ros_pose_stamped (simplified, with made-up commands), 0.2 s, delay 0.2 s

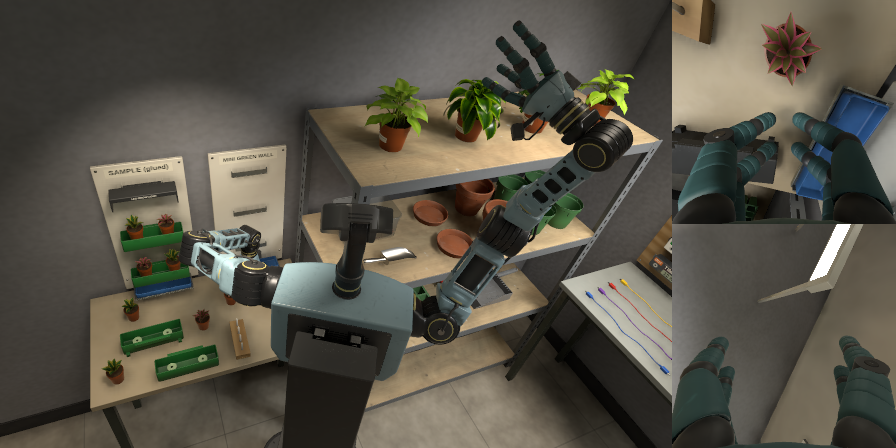R 167 -193 1157, 53 78 33, -65 13 75, 112, tips 19 -66 131, 19 66 131, -19 66 131, -19 -66 131. L 476 375 89, 0 -1 -100, 66 75 -1, 16, tips 19 16 131, 19 -16 131, -19 -16 131, -19 16 131. Base. Camera -650 2 1421, 75 5 -66, 16 -98 11
right_pose: {position: {x: 0.1674, y: -0.1927, z: 1.1568}, orientation: {x: -0.018, y: 0.580, z: 0.659, w: 0.478}}
right_gripper: {position: 0.1117}
right_thumb: {thumb_x: 0.0186, thumb_y: -0.0659, thumb_z: 0.1312}
right_index: {index_x: 0.0186, index_y: 0.0658, index_z: 0.1312}
right_middle: {middle_x: -0.0186, middle_y: 0.0658, middle_z: 0.1312}
right_ring: {ring_x: -0.0186, ring_y: -0.0657, ring_z: 0.1312}
left_pose: {position: {x: 0.4756, y: 0.3755, z: 0.0888}, orientation: {x: -0.353, y: -0.936, z: 0.003, w: 0.000}}
left_gripper: {position: 0.0162}
left_thumb: {thumb_x: 0.0186, thumb_y: 0.0164, thumb_z: 0.1312}
left_index: {index_x: 0.0186, index_y: -0.0161, index_z: 0.1308}
left_middle: {middle_x: -0.0186, middle_y: -0.0161, middle_z: 0.1311}
left_ring: {ring_x: -0.0186, ring_y: 0.0162, ring_z: 0.1308}
base: {forward: 0.0000, left: 0.0000, turn_left: 0.000}

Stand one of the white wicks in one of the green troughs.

right_pose: {position: {x: 0.1680, y: -0.1931, z: 1.1568}, orientation: {x: -0.018, y: 0.580, z: 0.659, w: 0.479}}
right_index: {index_x: 0.0186, index_y: 0.0657, index_z: 0.1312}
right_middle: {middle_x: -0.0186, middle_y: 0.0657, middle_z: 0.1312}
left_pose: {position: {x: 0.3593, y: 0.3712, z: 0.0946}, orientation: {x: -0.098, y: -0.995, z: 0.003, w: 0.002}}
left_gripper: {position: 0.0161}
left_thumb: {thumb_x: 0.0186, thumb_y: 0.0163, thumb_z: 0.1312}
left_index: {index_x: 0.0186, index_y: -0.0165, index_z: 0.1302}
left_middle: {middle_x: -0.0186, middle_y: -0.0166, middle_z: 0.1305}
left_ring: {ring_x: -0.0186, ring_y: 0.0164, ring_z: 0.1303}
base: {forward: 0.0001, left: 0.0000, turn_left: 0.000}
